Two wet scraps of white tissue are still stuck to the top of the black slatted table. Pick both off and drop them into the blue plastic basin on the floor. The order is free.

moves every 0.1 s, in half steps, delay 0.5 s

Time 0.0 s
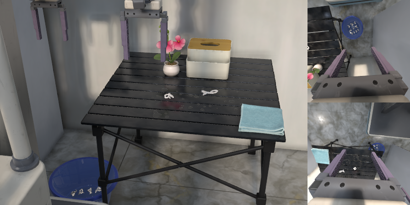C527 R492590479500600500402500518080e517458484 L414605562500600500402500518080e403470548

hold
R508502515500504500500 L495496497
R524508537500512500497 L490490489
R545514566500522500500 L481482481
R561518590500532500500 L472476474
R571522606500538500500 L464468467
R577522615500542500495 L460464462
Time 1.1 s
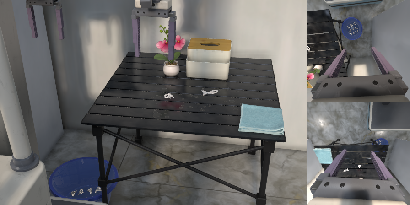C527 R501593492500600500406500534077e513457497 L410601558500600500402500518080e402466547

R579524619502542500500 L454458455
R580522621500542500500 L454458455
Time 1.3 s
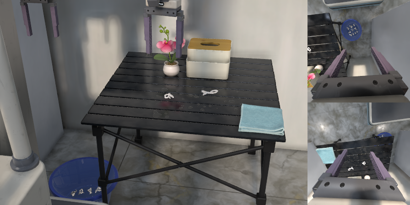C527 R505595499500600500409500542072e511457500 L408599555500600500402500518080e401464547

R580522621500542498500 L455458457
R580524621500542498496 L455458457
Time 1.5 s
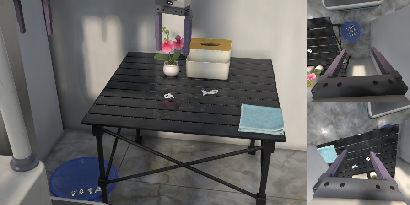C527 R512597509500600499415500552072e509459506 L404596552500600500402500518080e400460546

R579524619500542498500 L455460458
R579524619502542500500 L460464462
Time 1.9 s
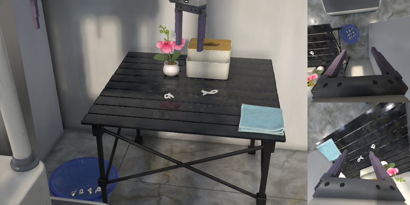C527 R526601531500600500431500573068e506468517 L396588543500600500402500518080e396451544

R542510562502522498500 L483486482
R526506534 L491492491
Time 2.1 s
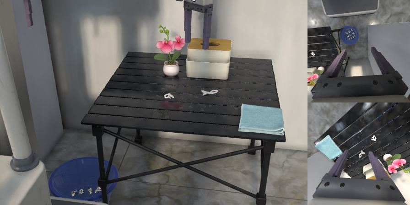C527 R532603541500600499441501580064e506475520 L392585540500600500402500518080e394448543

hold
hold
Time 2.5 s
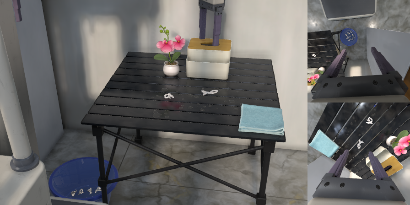C527 R542606556499600499457500590064e505489524 L387581535500600500402500518080e392444541

hold
hold
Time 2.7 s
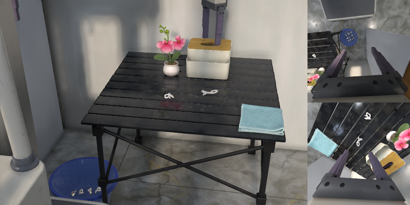C527 R543607558500600500459500591064e504491524 L387580535500600500402500518080e392443541

hold
R500498502
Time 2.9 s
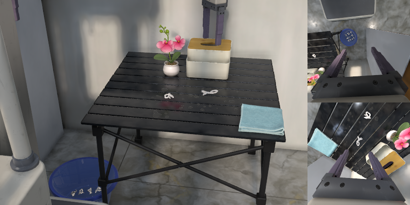C527 R544607558500600500459500591064e504491524 L387580535500600500402500518080e392443541

hold
hold
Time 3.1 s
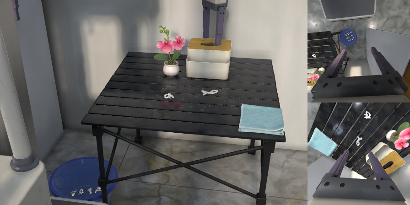C527 R544607558500600500459500591064e504491524 L387580535500600500402500518080e392443541

hold
R500500500
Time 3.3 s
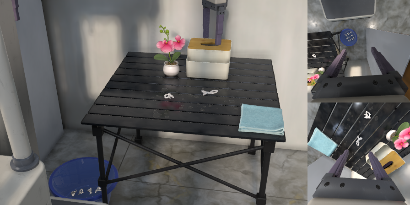C527 R544607558500600500459500591064e504491524 L387580535500600500402500518080e392443541

R500508500e500508500 L500508498e500508500
R500520500e500522500 L500520498e500520500
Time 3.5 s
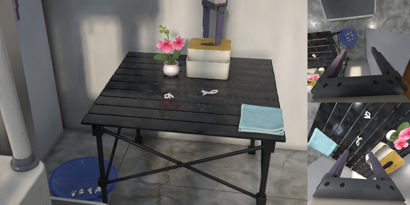C527 R544607558500600500459500591064e504491524 L387580535500600500402500518080e392443541

R500536498e500538500 L500536500e500536500
R500552500e500552500 L500552500e502552502
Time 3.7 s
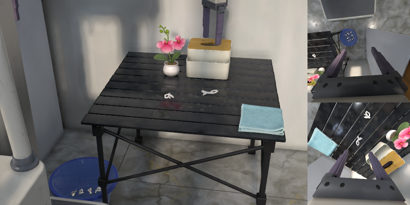C527 R544606558500600500459500591064e504491524 L387580535500600500402500518080e392443541

R500564500e500566500 L500564500e505566505
R500564500e500566500 L500564500e503566506
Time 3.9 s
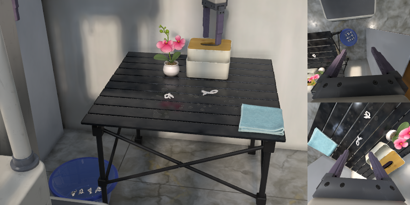C527 R544607558500600500459500591064e504491524 L387580535500600500402500518080e392444541

R500560500e500560500 L500560500e503560504
R500556498e500556500 L500554500e500556500
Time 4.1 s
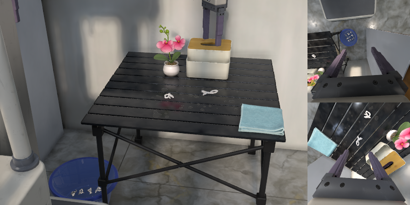C527 R544609558500600500459500591064e504494524 L387583535500600500402500518080e392446541

R500554500e500556500 L500554500e500554500
R500554500e500554500 L500554500e500554500
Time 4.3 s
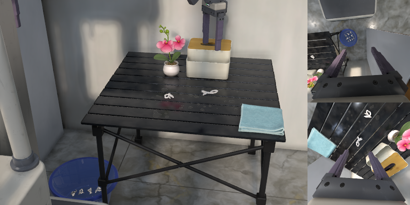C527 R544613558500600500459500591064e504496524 L387586535500600500402500518080e392448542

R500552500e500554500 L500554500e500554500
R500554500e500556500 L500554500e500556500
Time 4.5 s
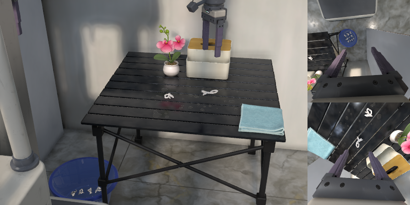C527 R544618558500600500459500591064e504502524 L387592535500600500402500518080e392454542

R500552500e500554500 L500552500e500552500
R500552500e500552500 L500550500e500550500
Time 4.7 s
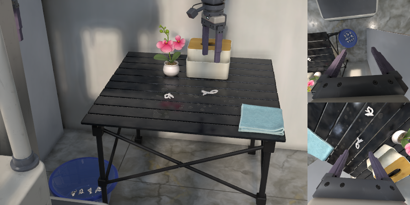C527 R544623558500600500459500591064e504506524 L387596535500600500402500518080e392459542

R500550500e500550500 L500550500e500550500
R500548500e500548500 L500548500e498548498
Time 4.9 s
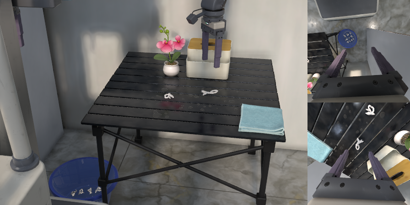C527 R544627558500600500459500591064e504511524 L387601535500600500402500518080e392463542

R500542500e500542500 L500542500e495542495
R500528500e500530500 L500530500e493528491
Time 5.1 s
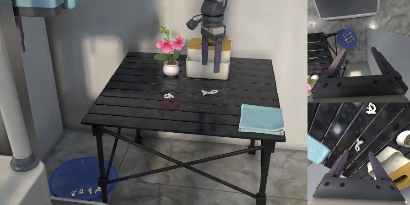C527 R544633558500600500459500591064e504518524 L387606535500600500402500518080e393470542

Le495514493
L500506500
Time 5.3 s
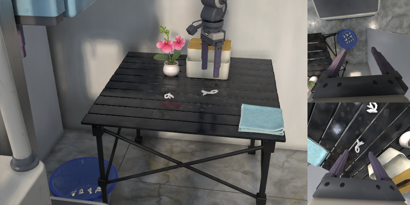C527 R544637558500600500459500591064e504522524 L387610535500600500402500518080e393474542

hold
hold
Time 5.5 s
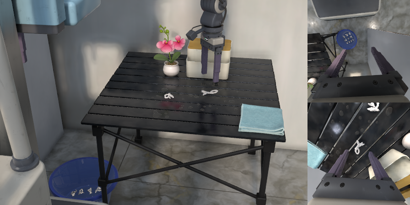C527 R544641558500600500459500591064e504525524 L387614535500600500402500518080e392478542

R499522496
R499538494
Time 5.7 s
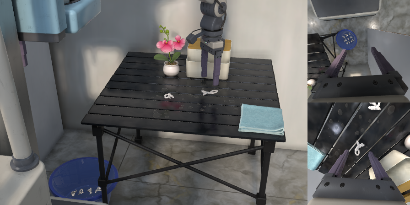C527 R544642558500600500459500591064e504527524 L387616535500600500402500518080e392479542

R499548494
R499546496
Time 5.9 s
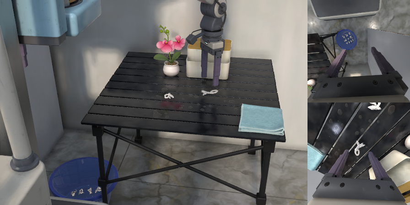C527 R544642558500600500459500591064e504527524 L387616535500600500402500518080e392479541

R502540498
R500536498
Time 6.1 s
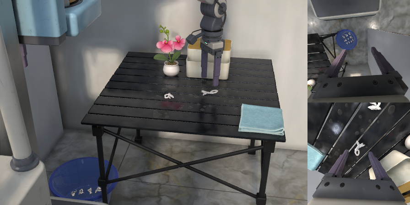C527 R544642558500600500459500591064e504527524 L387616535500600500402500518080e392479541

R500524498
hold
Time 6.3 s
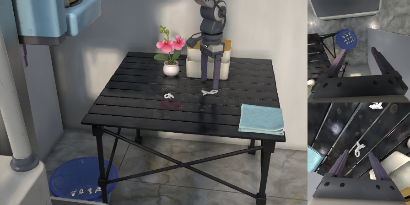C527 R544646558500600500459500591064e504529524 L387616535500600500402500518080e392480541

hold
R500504500
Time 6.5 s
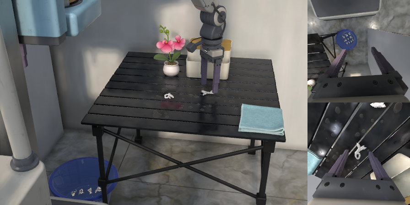C527 R544650558500600500459500591064e504533524 L387616535500600500402500518080e392480541

hold
hold
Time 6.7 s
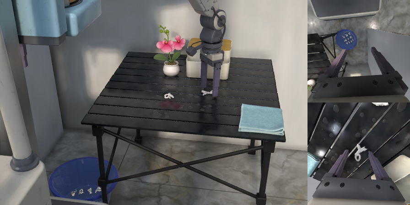C527 R544653557500600500459500591064e504538523 L387616535500600500402500518080e392480541

R500504500500500500460
R500504500500500500460
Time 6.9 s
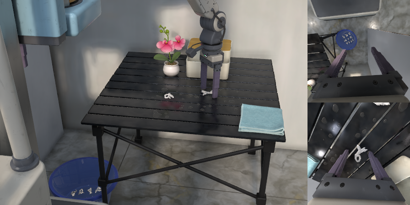C527 R544653557500600500459500591064e504538523 L387616535500600500402500518080e392480541

R500504500500500500460
R498504502500500500469
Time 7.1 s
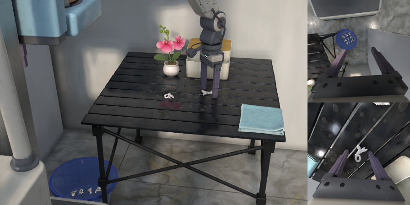C527 R544653557500600500459500591064e504538523 L387616535500600500402500518080e392480541

hold
hold
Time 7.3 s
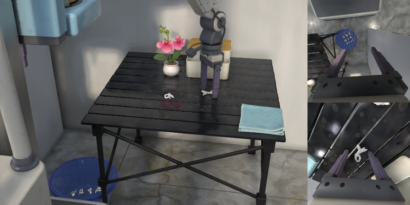C527 R544653557500600500459500591062e504538523 L387616535500600500402500518080e392480541

R498492500
R498474500
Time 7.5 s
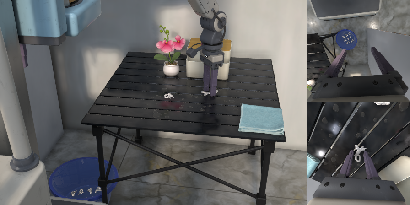C527 R544653557500600500459500591023e504538523 L387616535500600500402500518080e392480541

R494446499
R484422499
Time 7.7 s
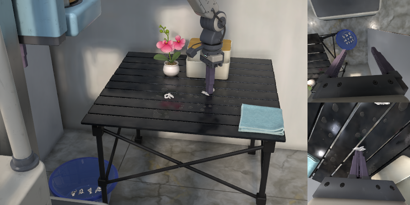C527 R544653558500600500459500591000e504538523 L387616535500600500402500518080e392480541

R469420497
R459436496
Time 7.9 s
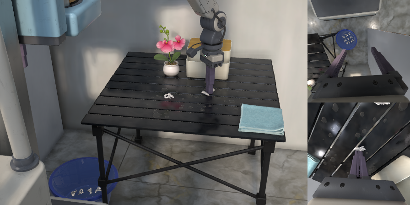C527 R544653558500600500459500591000e504538523 L387616535500600500402500518080e392480541

R463460496
R475480498
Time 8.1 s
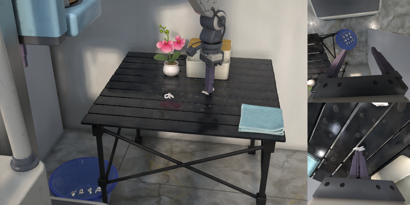C527 R543650557500600500459500591000e504534523 L387616535500600500402500518080e392480541

hold
hold
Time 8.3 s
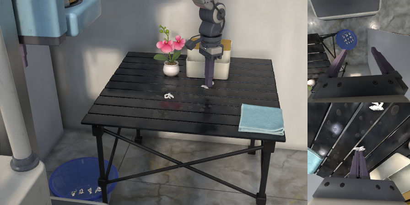C527 R542643557500600500459500591000e504525524 L387616535500600500402500518080e392480541

hold
hold
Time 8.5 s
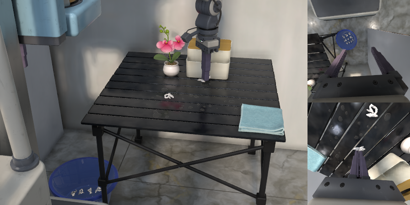C527 R539639557500600500459500591000e503522525 L387616535500600500402500518080e392480541

hold
hold
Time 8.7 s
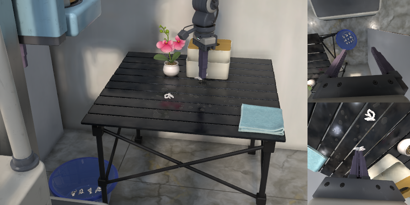C527 R537638557500600500459500591000e502517525 L387616535500600500402500518080e392480541

hold
hold
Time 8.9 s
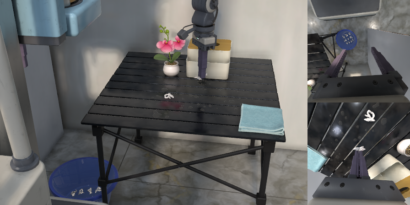C527 R537638557500600500459500591000e502517525 L387616535500600500402500518080e392480541

hold
hold
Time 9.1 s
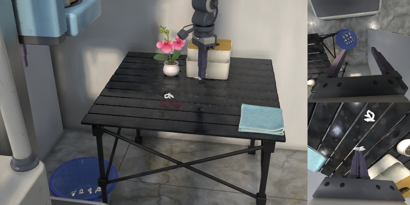C527 R537638557500600500459500591000e502517525 L387616535500600500402500518080e392480541

hold
hold
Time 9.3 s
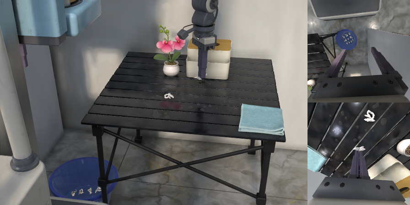C527 R537638557500600500459500591000e502517525 L387616535500600500402500518080e392480541

hold
hold
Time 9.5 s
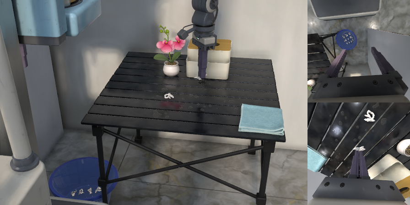C527 R537638557500600500459500591000e502517525 L387616535500600500402500518080e392480541

R496500499
R473500498500496500500
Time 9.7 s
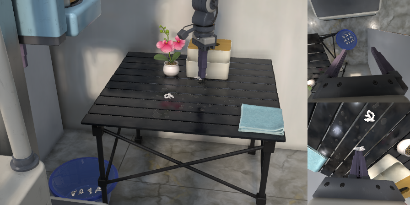C527 R537638557500600500459500591000e502517525 L387616535500600500402500518080e392480541

R443500497500490500500
R406500495500484500500
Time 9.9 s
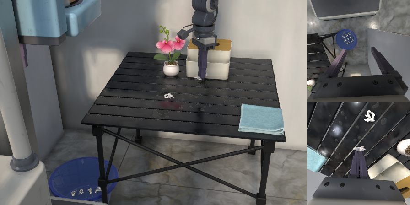C527 R537638557500600500459500591000e502517525 L387616535500600500402500518080e392480541

R379500491500480500500
R363500489500478500500
